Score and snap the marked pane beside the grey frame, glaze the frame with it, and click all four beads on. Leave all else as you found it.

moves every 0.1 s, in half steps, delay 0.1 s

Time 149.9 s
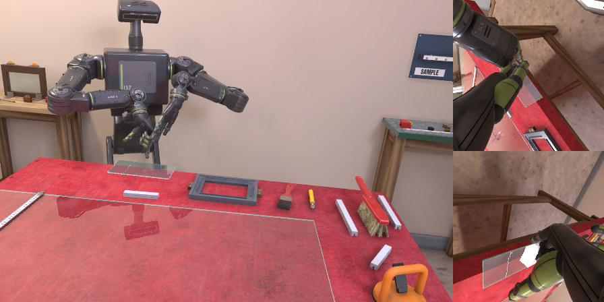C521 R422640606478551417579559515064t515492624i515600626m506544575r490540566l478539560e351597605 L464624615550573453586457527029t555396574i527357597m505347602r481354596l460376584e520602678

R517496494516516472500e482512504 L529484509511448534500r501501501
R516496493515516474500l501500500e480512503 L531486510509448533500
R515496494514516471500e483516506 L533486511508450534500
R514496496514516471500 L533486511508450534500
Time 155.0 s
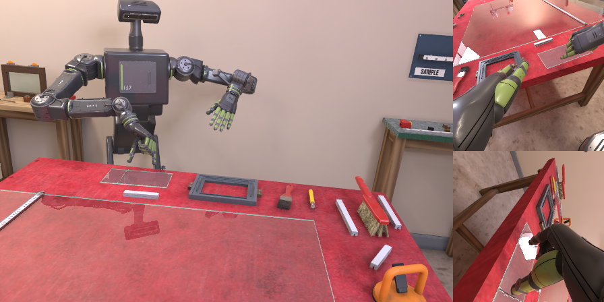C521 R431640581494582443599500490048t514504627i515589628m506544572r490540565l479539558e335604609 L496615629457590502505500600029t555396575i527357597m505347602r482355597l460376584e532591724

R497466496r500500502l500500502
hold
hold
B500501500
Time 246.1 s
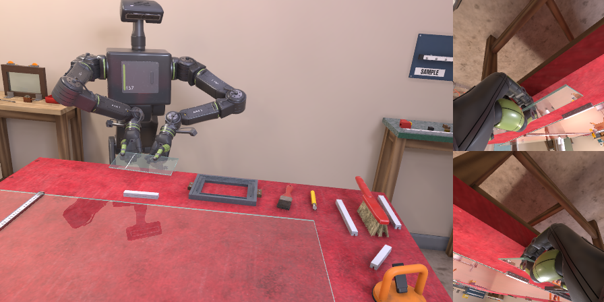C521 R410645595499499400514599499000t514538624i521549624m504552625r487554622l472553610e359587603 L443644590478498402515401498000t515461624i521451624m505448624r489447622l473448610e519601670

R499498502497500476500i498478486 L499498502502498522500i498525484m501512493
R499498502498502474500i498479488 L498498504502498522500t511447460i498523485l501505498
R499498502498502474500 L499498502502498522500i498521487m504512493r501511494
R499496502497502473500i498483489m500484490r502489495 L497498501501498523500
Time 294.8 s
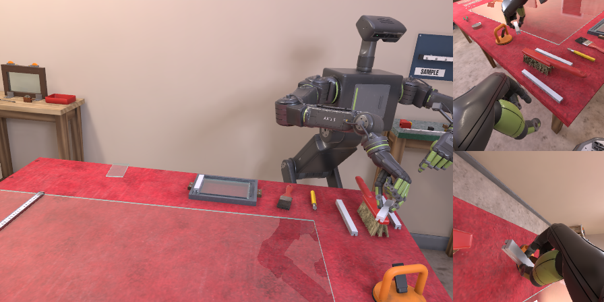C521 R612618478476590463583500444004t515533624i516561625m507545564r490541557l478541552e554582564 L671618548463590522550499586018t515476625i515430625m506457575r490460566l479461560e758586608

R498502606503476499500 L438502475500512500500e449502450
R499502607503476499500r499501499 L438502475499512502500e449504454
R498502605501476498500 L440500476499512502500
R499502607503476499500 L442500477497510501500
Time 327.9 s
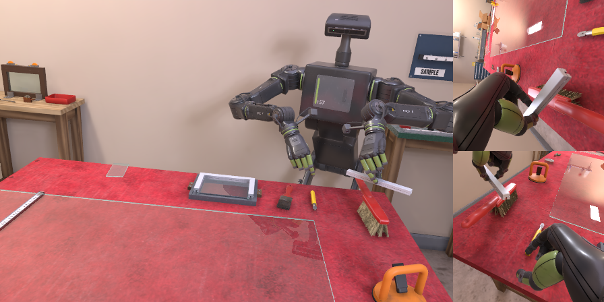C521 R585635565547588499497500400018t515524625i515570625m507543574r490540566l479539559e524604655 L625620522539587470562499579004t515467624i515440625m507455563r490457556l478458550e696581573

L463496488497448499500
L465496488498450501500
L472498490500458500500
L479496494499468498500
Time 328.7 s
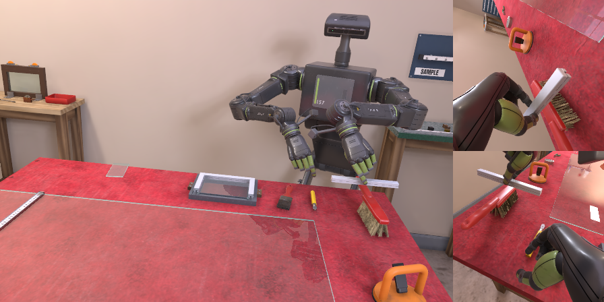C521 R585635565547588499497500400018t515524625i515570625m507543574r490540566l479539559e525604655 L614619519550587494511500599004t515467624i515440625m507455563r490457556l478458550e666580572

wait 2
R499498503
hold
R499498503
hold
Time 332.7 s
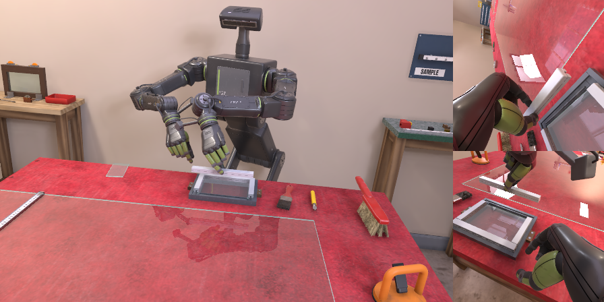C521 R476635579547588499497500400018t515524625i515570625m507543574r490540566l479539559e416604669 L505627533550587495511500599004t515467624i515440625m507455563r490457556l478458550e556584587

L497544503
L499512502
hold
hold
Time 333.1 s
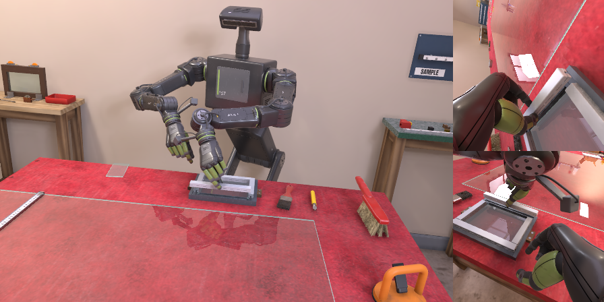C521 R476635579547588499497500400018t515524625i515570625m507543574r490540566l479539559e416604669 L504638533550587494511500599004t515467624i515440625m507455563r490457556l478458550e555590588

hold
L510502497498500501500
L519508492
L517514495498498501500
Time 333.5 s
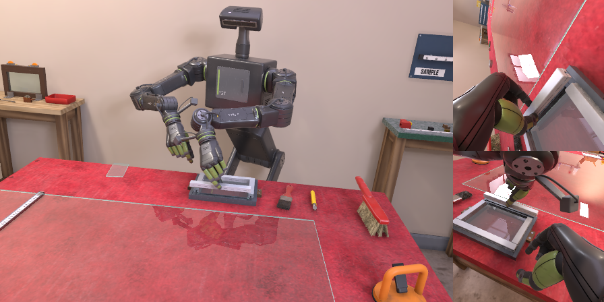C521 R476635579547588499497500400018t515524625i515570625m507543574r490540566l479539559e416604669 L505638533549587494511500599004t515467624i515440625m507455563r490457556l478458550e556590588

L508518500
L503516503
L500512506
L500508506
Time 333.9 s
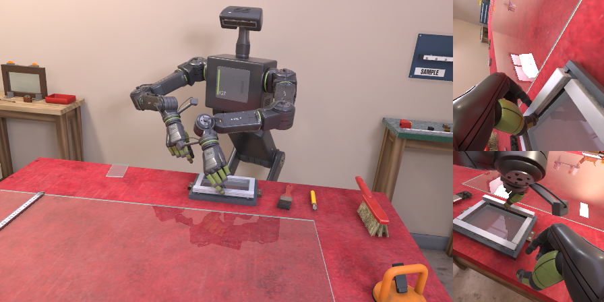C521 R476635579547588499497500400018t515524625i515570625m507543574r490540566l479539559e416604669 L507642532549587494510501599004t515467624i515440625m507455563r490457556l478458550e558593588

L499508504
L501506504
L501504502e496496499
hold
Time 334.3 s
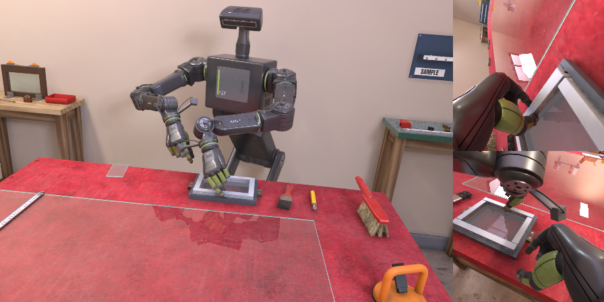C521 R476635579547588499497500400018t515524625i515570625m507543574r490540566l479539559e416604669 L507644532549587494511501599005t515467624i516440625m507455563r490457556l478458550e557593588

Lt503484495
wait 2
Lt501491498i501508498
L501498502t499500500i500499500
Lt500502500i500498500
L501494502t500504500i500496500
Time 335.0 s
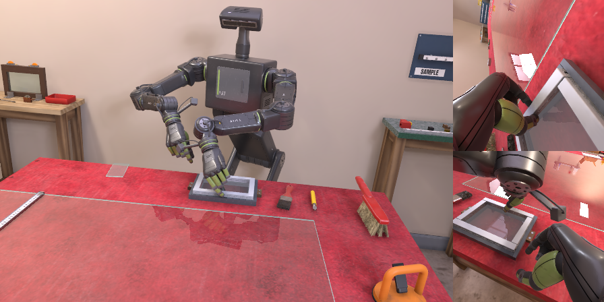C521 R476635579547588499497500400018t515524625i515570625m507543574r490540566l479539559e416604669 L507644532549587494510501599007t515469624i515438625m507455563r490457556l478458550e557592588

L501488502498500499500t500505500i499494500m500500502r500501502l500501501
L502480499m500503504r500504504l501502505
L501480491500500500500t500502500i500497500m500501507r500501505l500501504
L503482482m500500504r500501503l501502504
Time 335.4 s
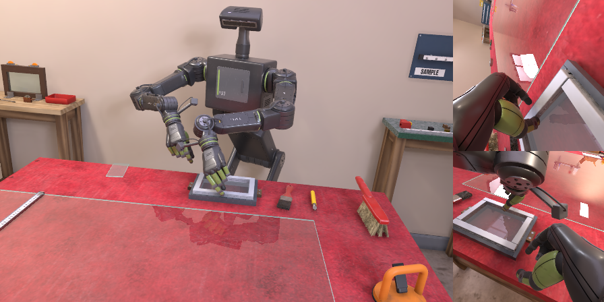C521 R476635579547588499497500400018t515524625i515570625m507543574r490540566l479539559e416604669 L507641531550587493510502599014t515474624i515433625m507457567r490459559l478460554e557591588

L502494479m500500503r500499504l501501504
L502506480m500500502l501501504
L503516489r500499503
L501524498m500500502r500500502l500500502
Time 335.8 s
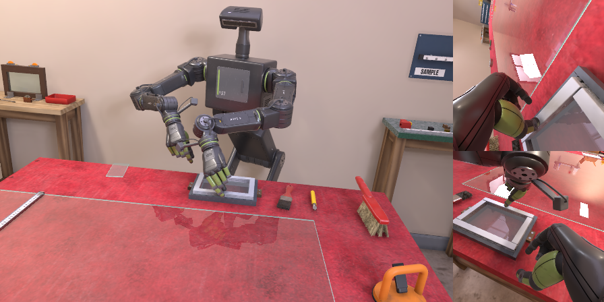C521 R476635579547588499497500400018t515524625i515570625m507543574r490540566l479539559e416604669 L507641527549587493510502599016t513476625i515432626m507457570r490459563l479461558e556591588

L504532501t503497500m500500502
L508538500m500500502r500501501
L512536498t509496500m500500502r500501501
L516534499t512496501
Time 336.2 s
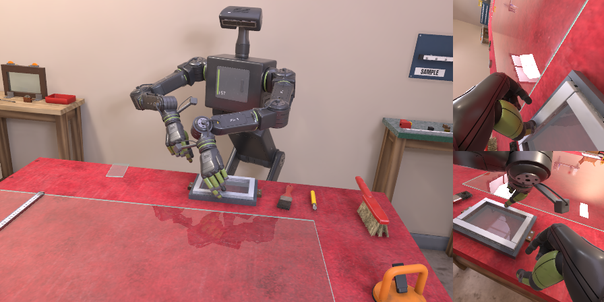C521 R476635580547588498497500400018t515524625i515570625m507543574r490540566l479539559e416604669 L505643528550587494511501599016t505476623i515432625m507457573r490459565l479461559e553592589

Lt515495501m499499502
Lt517495501
L518528499t519494501m500499501
L516508499t520494500
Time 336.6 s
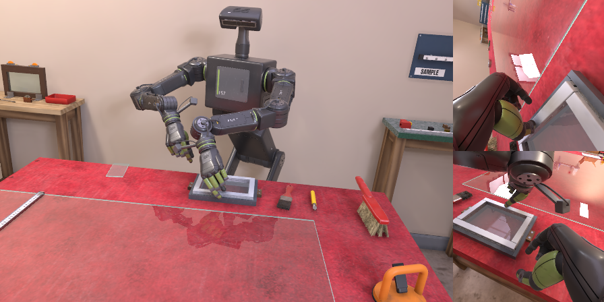C521 R476635579547588499497500400018t515524625i515570625m507543574r490540566l479539559e416604669 L505643528550586494510501599016t507476624i515432626m506456574r490460566l479461560e553592589

L515482502t521500500i500494500
L506450521t519514500i500482500
L496418543t512518499e524462491
L493402559t494515500e520456492
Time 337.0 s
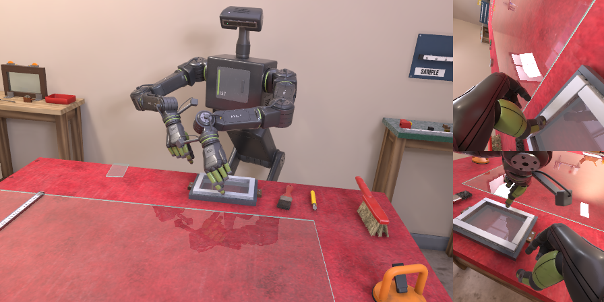C521 R477635578547588499498500400018t515524625i515570625m507543574r490540566l479539559e416604669 L507633531550587494510501599034t529486624i515418626m506456574r490460566l479461560e558587587

L494404562t487507500e513458494
L495422552t488502500
L497442537501500498500t493500500
L498468521
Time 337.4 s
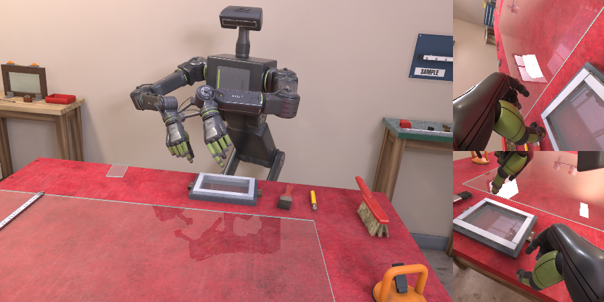C521 R476635579547588499497500400018t515524625i515570625m507543574r490540566l479539559e416604669 L506617542550586493511502599042t516492624i515414626m506456574r490460566l479461560e560580586

hold
hold
hold
R493484511t500492500i500508500
R484468522
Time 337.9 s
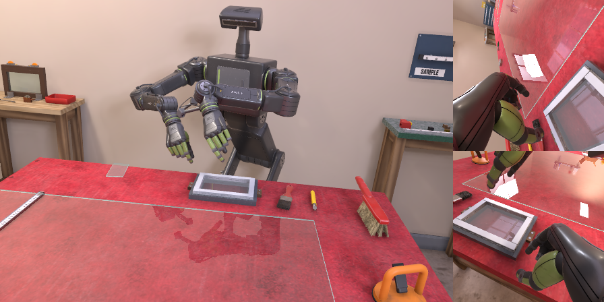C521 R476635579547588499498500400018t515524625i515570625m507543574r490540566l479539559e415604669 L506615543550586493511501599042t515492624i515414626m506456574r490460566l479461560e559580586

R474452531
R467444537
R464438538
R465442538
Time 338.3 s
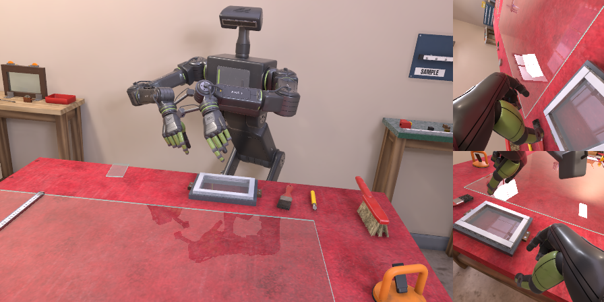C521 R470625586547588498497500400029t515516625i515578625m507543574r490540566l479539559e409599675 L506615543550586493511501599042t515492624i515414626m506456574r490460566l479461560e559580586

R472450532
R478462523
R490480514
R497492505
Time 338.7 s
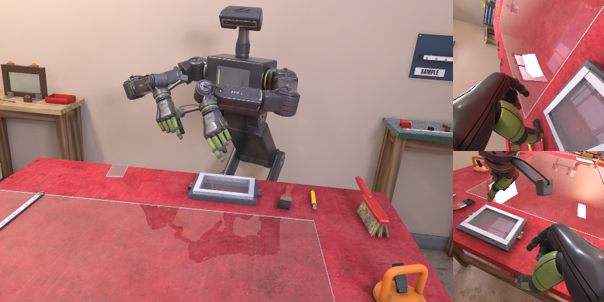C521 R465615592547588498497500400029t515516625i515578625m507543574r490540566l479539559e405595680 L506615543550586493511501599042t515492624i515414626m506456574r490460566l479461560e559580586

hold
hold
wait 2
R502498501
R504498501
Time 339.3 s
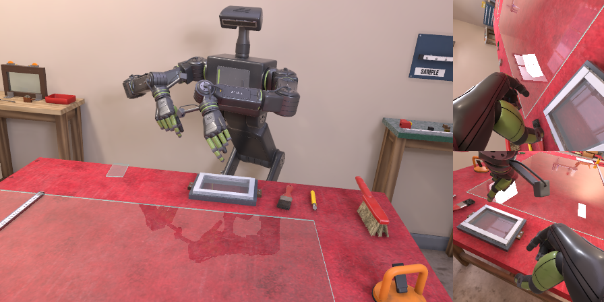C521 R465615592547588499498500400029t515516625i515578625m507543574r490540566l479539559e405595680 L506615543550586493511501599042t515492624i515414626m506456574r490460566l479461560e559580586

hold
hold
hold
hold
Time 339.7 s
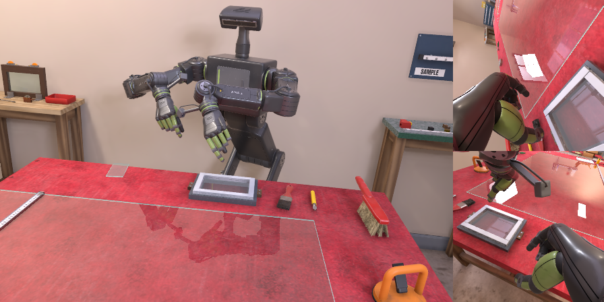C521 R465615592547588499498500400029t515516625i515578625m507543574r490540566l479539559e405595679 L506615543550586493511501599042t515492624i515414626m506456574r490460566l479461560e559580586

hold
hold
hold
hold
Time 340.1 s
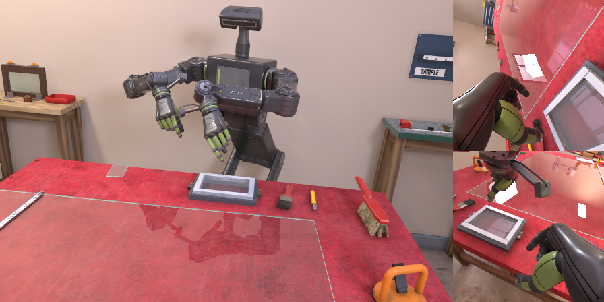C521 R465615592547588499498500400029t515516625i515578625m507543574r490540566l479539559e405595679 L506615543550586493511501599042t515492624i515414626m506456574r490460566l479461560e559580586

hold
hold
hold
hold
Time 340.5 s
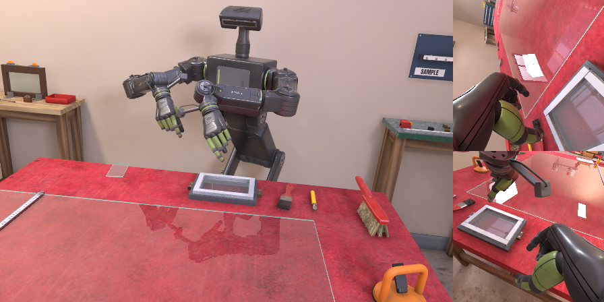C521 R465615592547588499498500400029t515516625i515578625m507543574r490540566l479539559e405595679 L506615543550586493511501599042t515492624i515414626m506456574r490460566l479461560e559580586

done
